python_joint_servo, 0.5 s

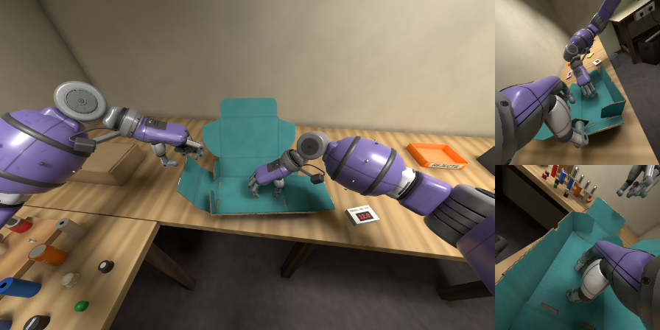R joints 81 40 -68 95 90 -63 -46, 471 -61 17, 0 0 -100, 1 100 0, 44, tips 16 18 124, 21 75 125, 4 78 125, -12 77 121. L joints 69 52 -31 105 100 -77 -41, 471 160 162, 4 -20 -98, -20 96 -20, 26, tips 16 -18 107, 16 -75 108, 6 -43 74, -10 -40 66. Torso joints 440. Base. Head 0 46. Camera 161 0 475, 69 0 -72, 0 -100 0
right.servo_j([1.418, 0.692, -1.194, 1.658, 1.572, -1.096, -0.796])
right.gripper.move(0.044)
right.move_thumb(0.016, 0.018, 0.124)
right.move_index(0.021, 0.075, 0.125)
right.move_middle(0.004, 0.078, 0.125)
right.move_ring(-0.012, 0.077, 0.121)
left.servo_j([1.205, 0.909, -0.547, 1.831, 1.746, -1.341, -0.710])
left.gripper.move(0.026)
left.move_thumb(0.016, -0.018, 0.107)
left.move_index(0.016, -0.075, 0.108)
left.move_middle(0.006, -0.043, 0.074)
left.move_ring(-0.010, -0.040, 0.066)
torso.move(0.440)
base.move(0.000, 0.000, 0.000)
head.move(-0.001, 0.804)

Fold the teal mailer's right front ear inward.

right.servo_j([1.391, 0.686, -1.198, 1.631, 1.578, -1.073, -0.833])
right.gripper.move(0.030)
right.move_thumb(0.013, 0.025, 0.124)
right.move_index(0.021, 0.078, 0.125)
right.move_middle(0.005, 0.076, 0.125)
left.servo_j([1.303, 0.872, -0.622, 1.846, 1.656, -1.424, -0.609])
left.move_index(0.016, -0.076, 0.108)
left.move_ring(-0.010, -0.040, 0.065)
head.move(0.000, 0.804)
